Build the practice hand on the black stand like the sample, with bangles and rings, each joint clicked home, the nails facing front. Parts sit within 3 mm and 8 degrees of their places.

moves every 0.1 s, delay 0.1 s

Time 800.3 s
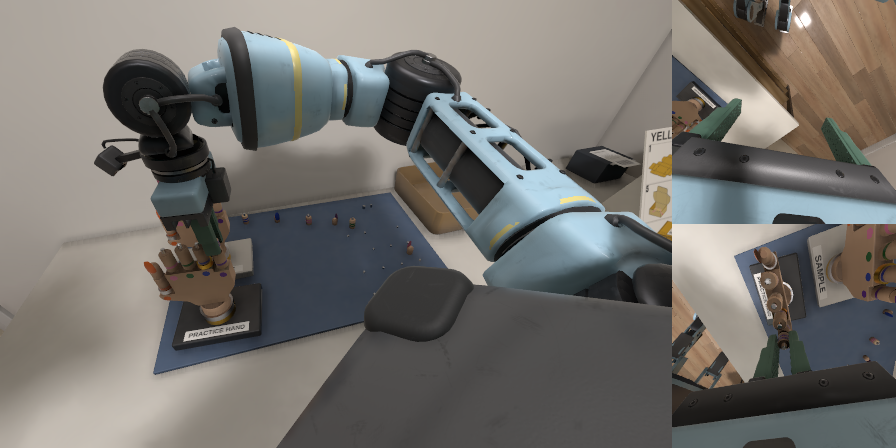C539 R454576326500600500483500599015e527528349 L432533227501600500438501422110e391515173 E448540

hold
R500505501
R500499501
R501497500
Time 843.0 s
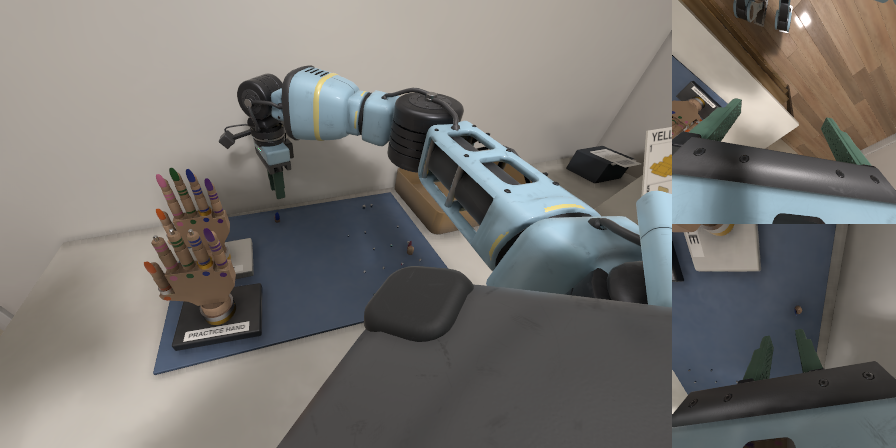C540 R466596392500600500455500589032e532541352 L432533227501600500438501422110e391515173 E448540

R490526509500497500500
R495514504
R498505501
hold
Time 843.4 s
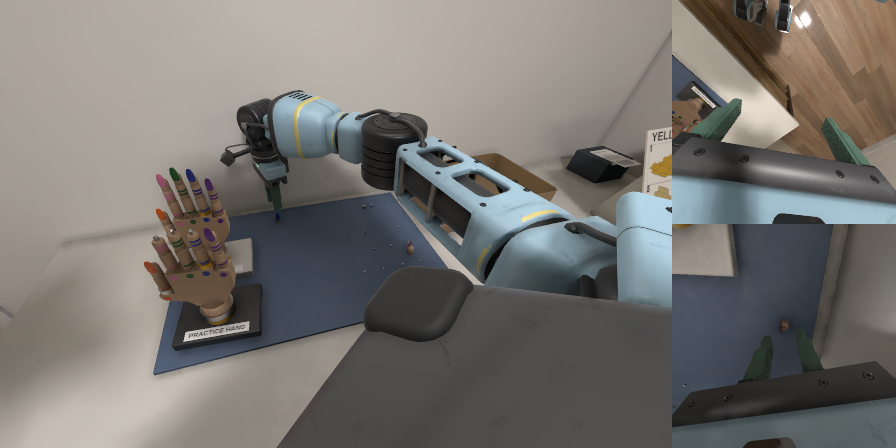C540 R462607397501600500451501587032e522547349 L432533227501600500438501422110e392515173 E448540

hold
hold
hold
R500512500
R500524499500499500500
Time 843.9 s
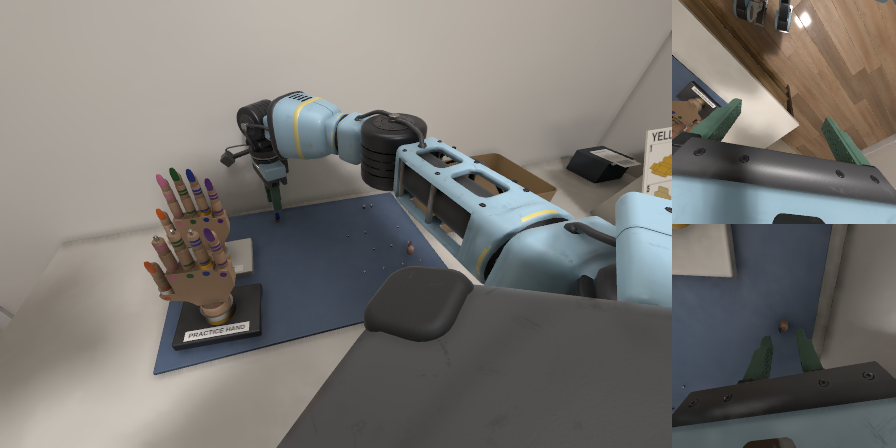C540 R462608397501600500451500587032e522547349 L432533227501600500438501422110e391515173 E448540

R500528499
R499523500
R499516500
R500510500
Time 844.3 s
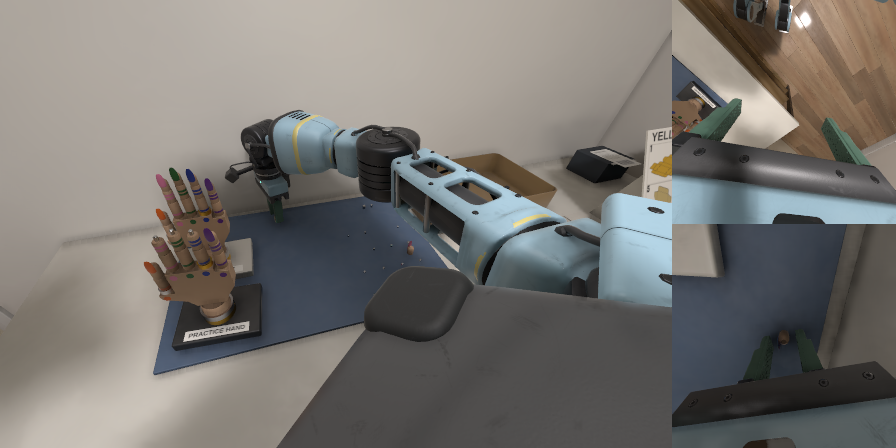C540 R462618397501600500450500587032e521552349 L432533227501600500438501422110e391515173 E448540

R501505500
hold
hold
R499500500500500500468
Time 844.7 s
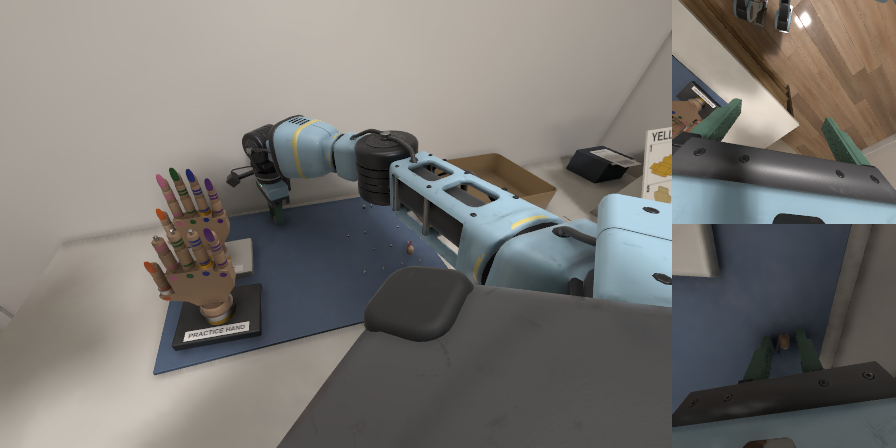C540 R462620397501600500450500587032e521553349 L432533227501600500438501422110e391515173 E448540

hold
R500500500
hold
hold
hold
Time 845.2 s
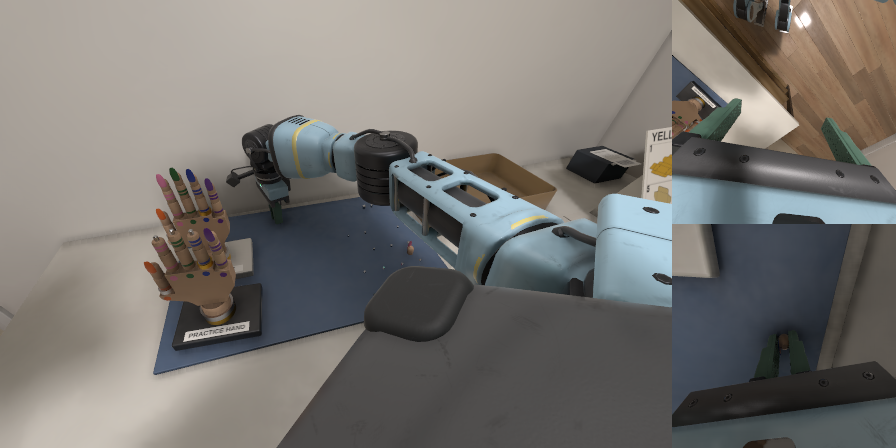C540 R462620397501600500450500587014e520553349 L432533227501600500438501422110e391515173 E448540

R499486496501501500500
R498472490501502500500
R497464479500504500500
R495462469500505500500
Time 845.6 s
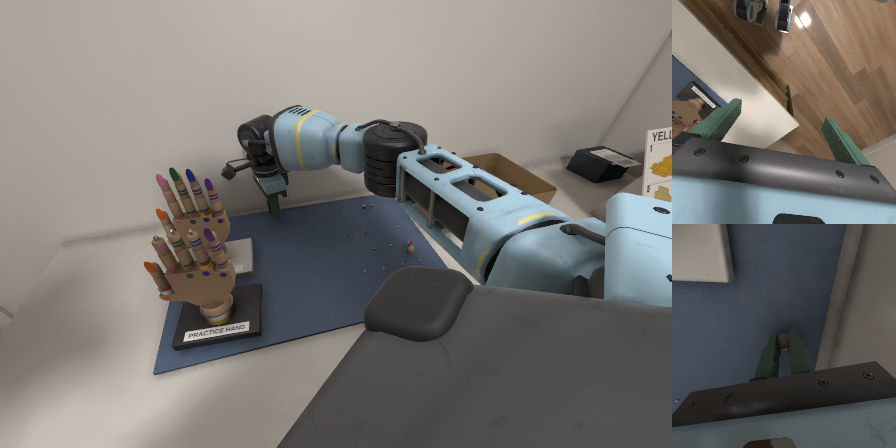C540 R461613394501600501452499588014e523550350 L432533227501600500438501422110e391515173 E448540

R494461462501505500500
R494462459501506500500e513478503
R493463457500506501500
R493464457500506501500
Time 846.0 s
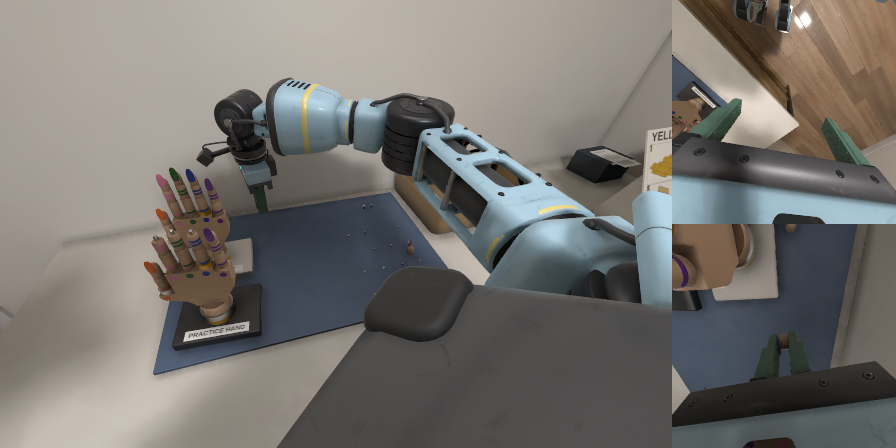C540 R458596377500600503460497592014e531542352 L432533227501600500438501422110e391515173 E448540

R493465457500505500500
R493465456500505500500
R492466456500506500500
R492466456501506500500
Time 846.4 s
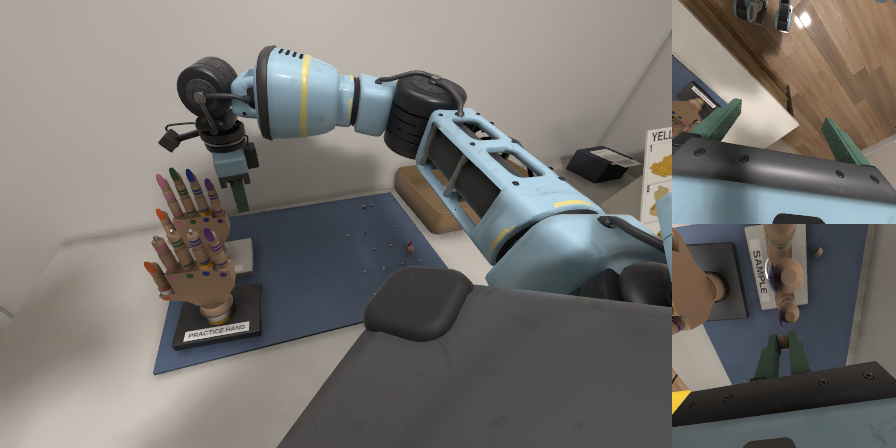C540 R454580359499600504468496595014e532534351 L432533227501600500438501422110e391515173 E448540

R493467456501505500500
R493467455500505501500
R493469456500506501500e485480491
R493472458501505500500e483479489
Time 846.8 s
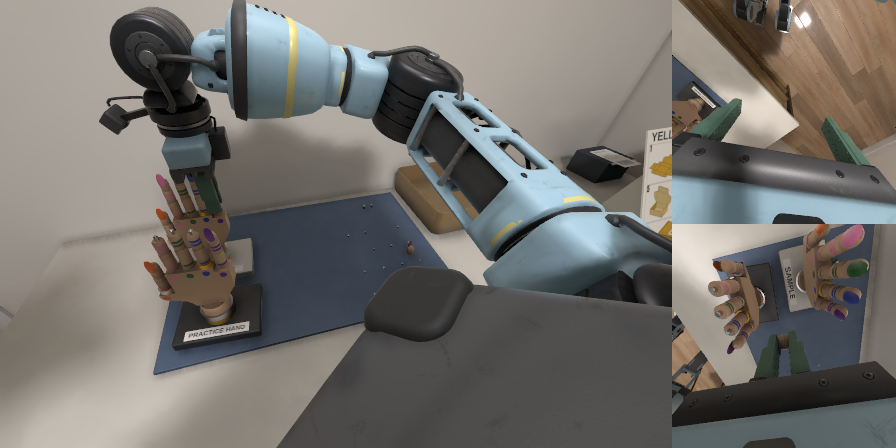C540 R451566340498600505476495597014e527527349 L432533227501600500438501422110e391515173 E448540

R494480463501504500500
R495489472500503500500
R497495485499502500500
hold
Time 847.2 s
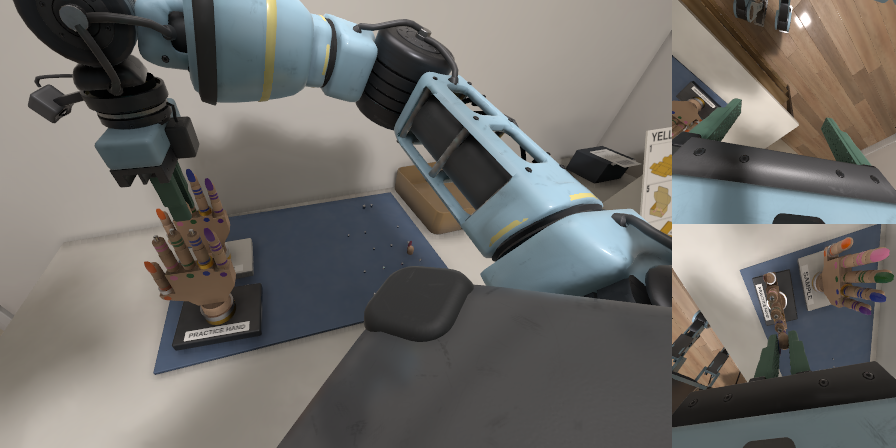C539 R448558325499600506481494598014e521521345 L432533227501600500438501422110e391515173 E448540

R500500500
hold
R500501500
R500509500
R500516500
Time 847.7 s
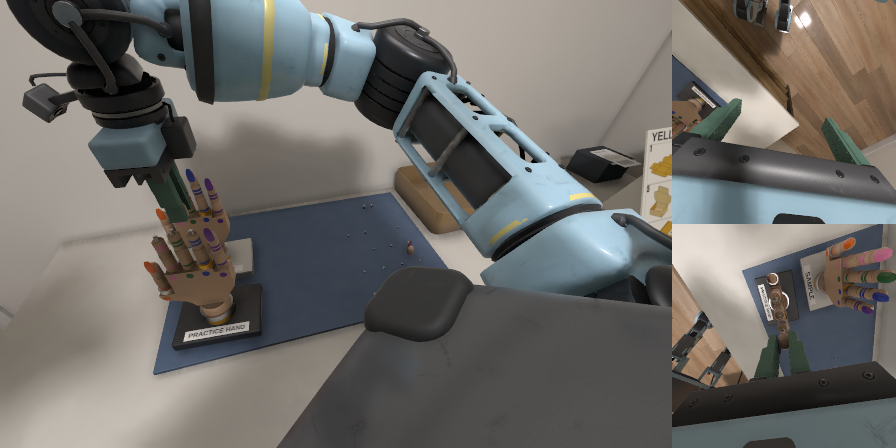C540 R448558325498600506482494598014e520520345 L432533227501600500438501422110e391515173 E448540

R500516501500500501500
R500512501
R501507500
R501503500
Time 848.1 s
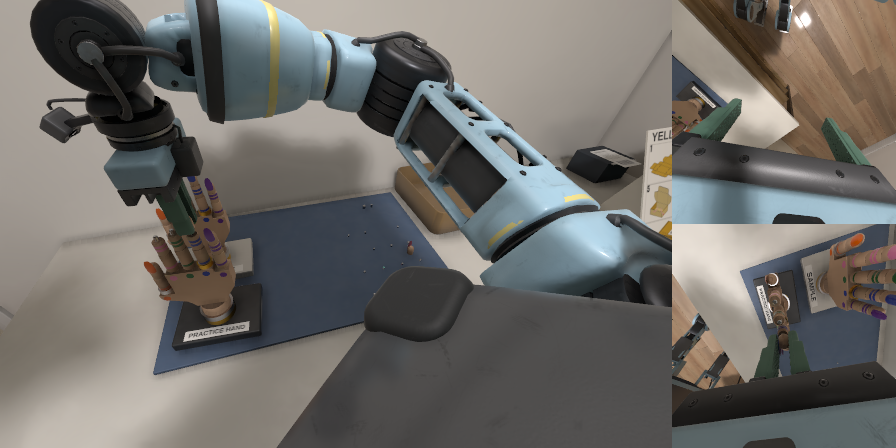C540 R448564325498600506482494598014e521524346 L432533227501600500438501422110e391515173 E448540

R500502501
R499502502
R498502501
R498503499
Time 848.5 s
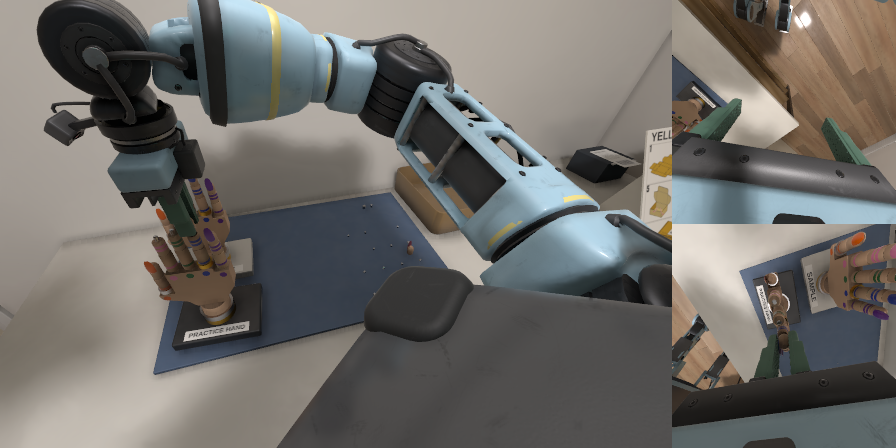C539 R448565325497600506482494598014e521524346 L432533227501600500438501422110e391515173 E448540

R499503498
R501504498
R501506500
R500510502
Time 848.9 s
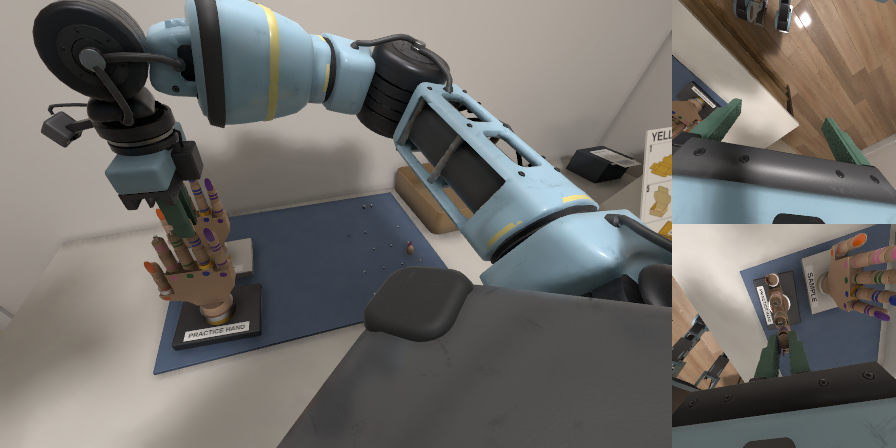C539 R448565325497600506482494598014e521524346 L432533227501600500438501422110e391515173 E448540

hold
hold
hold
R500514501
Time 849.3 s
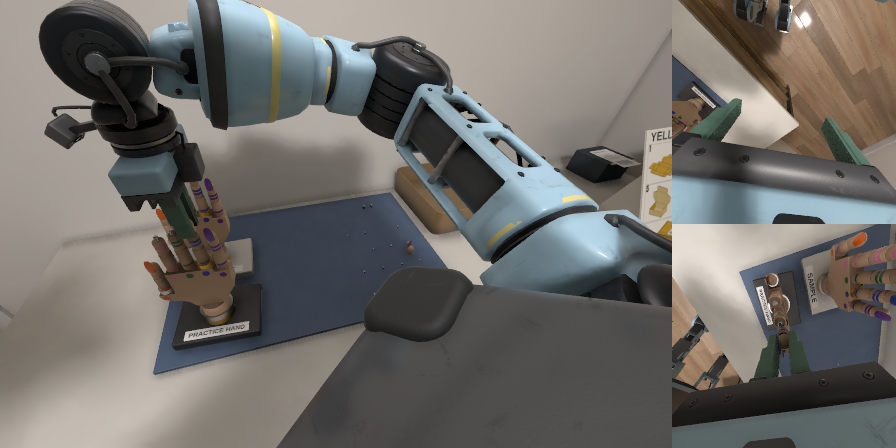C539 R448566325497600506482494598014e521524347 L432533227501600500438501422110e391515173 E448540

R500518501
R500516501
R500513501
R500506501
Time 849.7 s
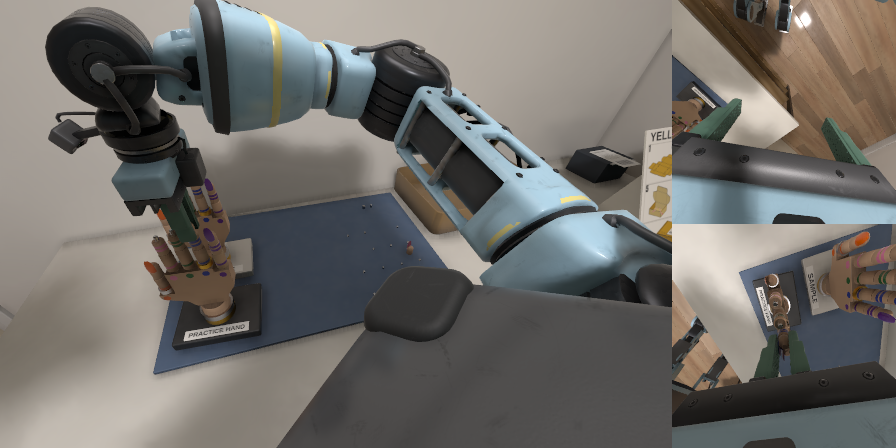C539 R447567325496600506482493598014e521525347 L432533227501600500438501422110e391515173 E448540

R501499501
R501498501
hold
hold
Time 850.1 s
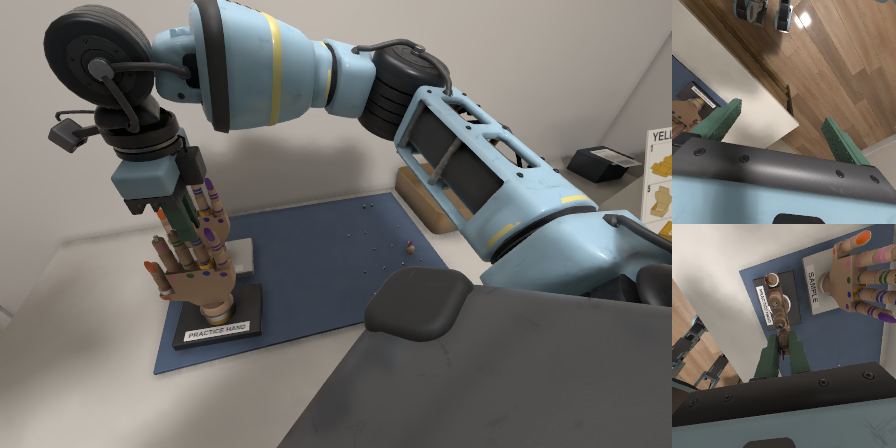C540 R448567325498600505482494598014e522525346 L432533227501600500438501422110e392515173 E448540

R500498500
R500498500501500499518
hold
R500498500500500500500
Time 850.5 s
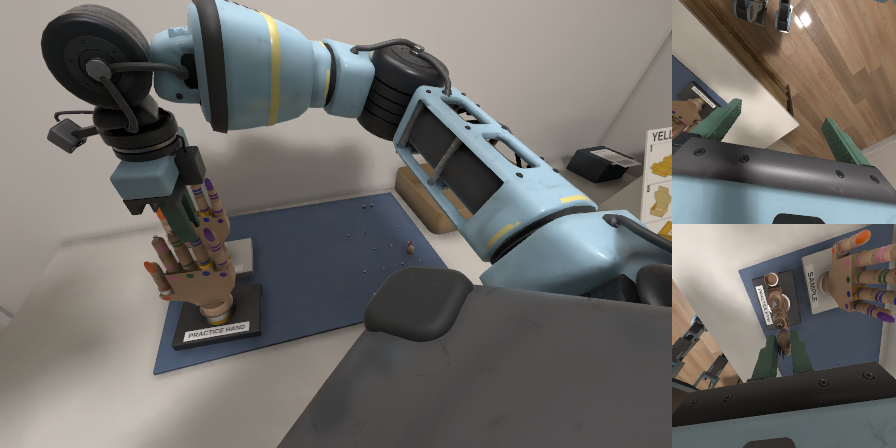C540 R448566325498600506482494598025e521525346 L432533227501600500438501422110e392515173 E448540

hold
R500498500
R500487500
R502476501e503486497
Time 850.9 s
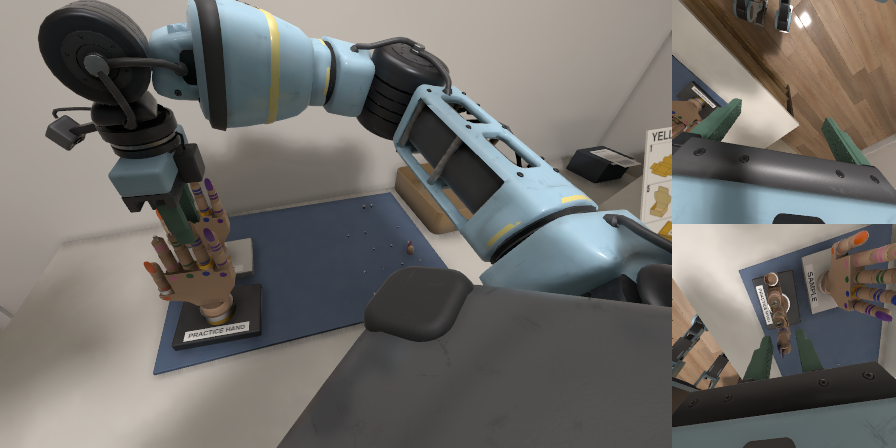C540 R448565325498600506482494598032e521525346 L432533227501600500438501422110e391515173 E448540

R515478506500499500500
R529489512500498500500
R540503518499497499500
R544513520499496499500
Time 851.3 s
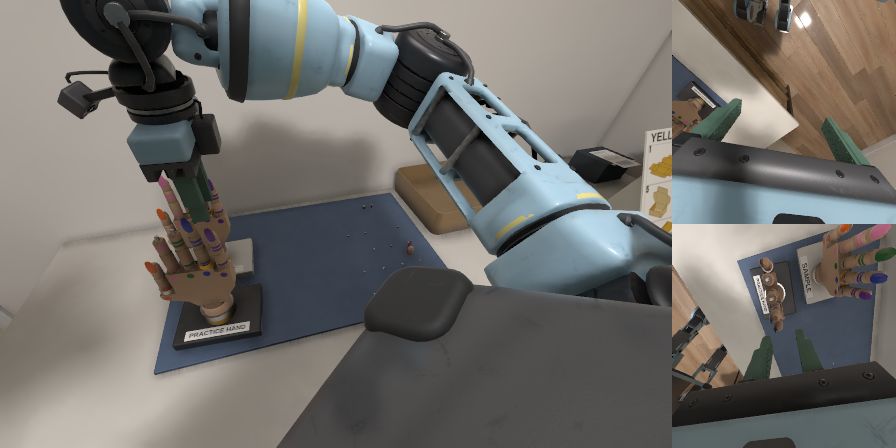C539 R456558329498600506480494598032e527521347 L432533227501600500438501422110e391515173 E448540

R545519520499496499500
R545521519499496499500
R545522519499496499500
R544522519499497499500
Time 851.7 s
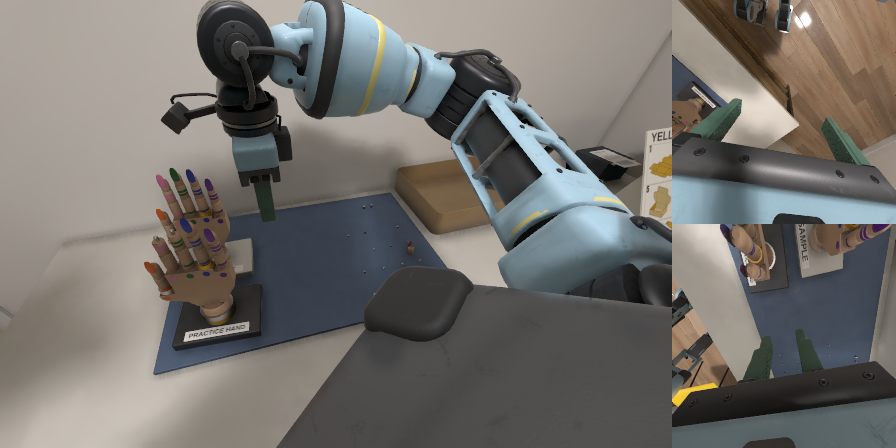C540 R476566337498600504474496596032e547528352 L432533227501600500438501422110e391515173 E448540

R545522520500497499500e550515497
R544522519500496499500e550515494
R544523519499496500500e549514489
R544524519499496499500e548515487
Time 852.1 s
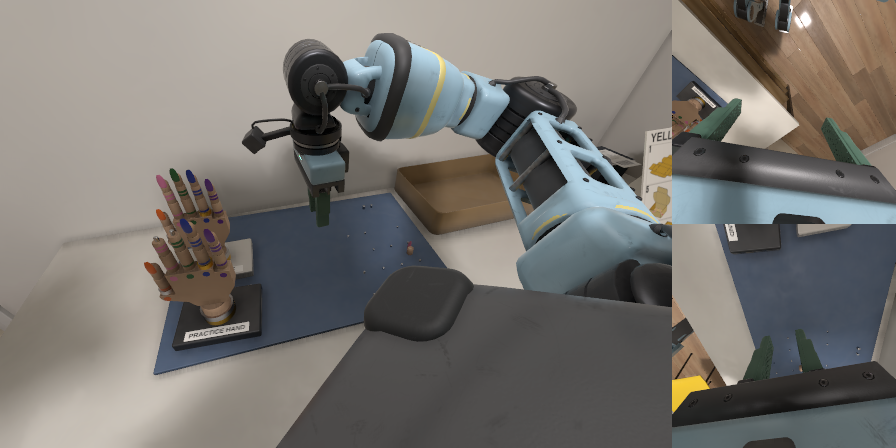C539 R495576345499600503468496595032e569536351 L432533227501600500438501422110e391515173 E448540

R543523519499496499500
R543523519499496499500
R543524519500497499500
R543525518500497500500
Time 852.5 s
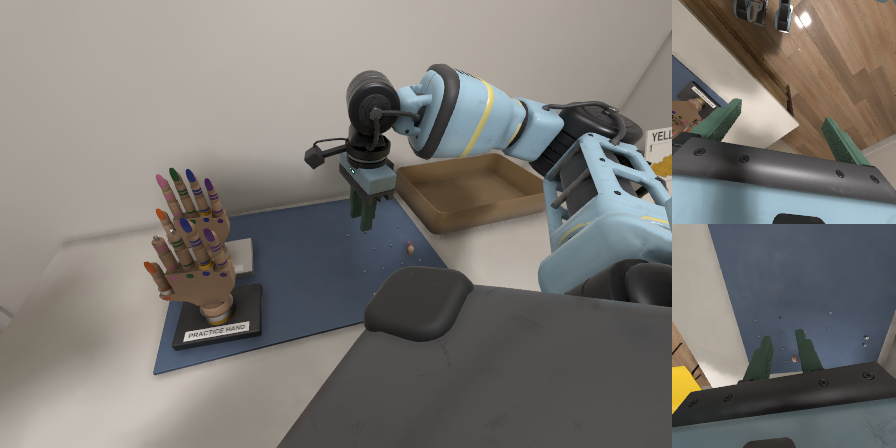C540 R515586353500600502463498593032e589542343 L432533227501600500438501422110e391515173 E448540

R543525518499496500500
R543525519499496499500
R540525518500497499500
R537525516500497500500e523506480
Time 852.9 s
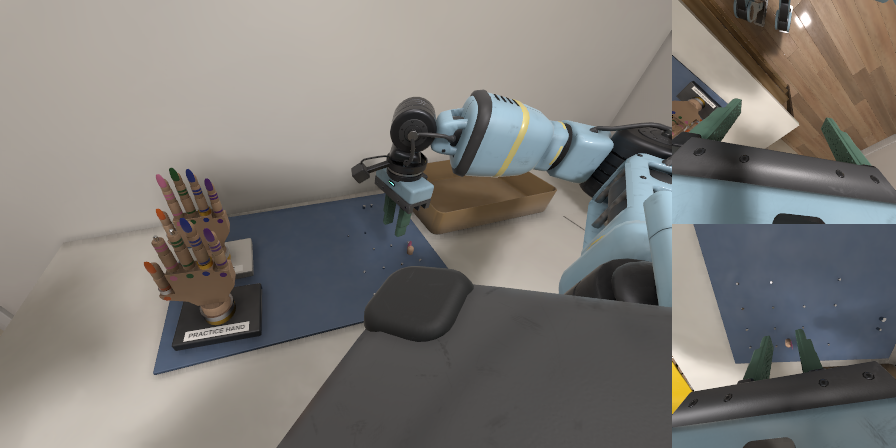C540 R534597360500600501458499591032e604546333 L432533227501600500438501422110e391515173 E448540

R530523513500497500500e516505485
R522519509e510503491
R511511505500499499500e504500495
Re501500500
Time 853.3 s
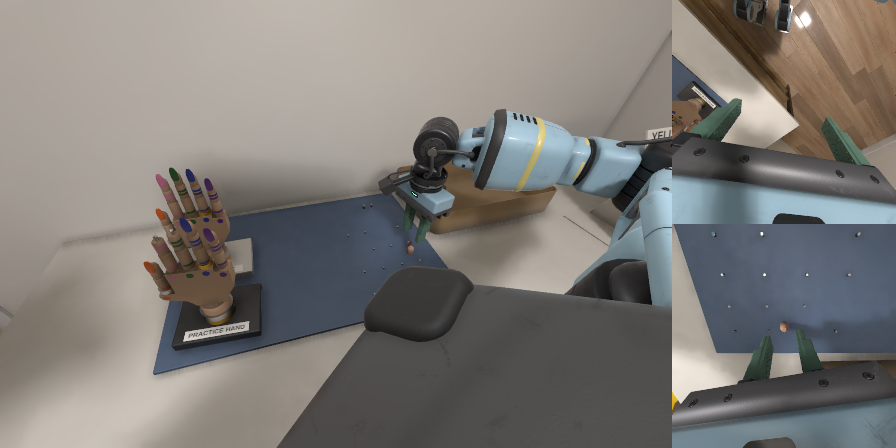C540 R546606365500600500455500589032e611548325 L432533227501600500438501422110e391515173 E448540

hold
R500500500500500500500
R500500500
R500502500
R500512500500499500500
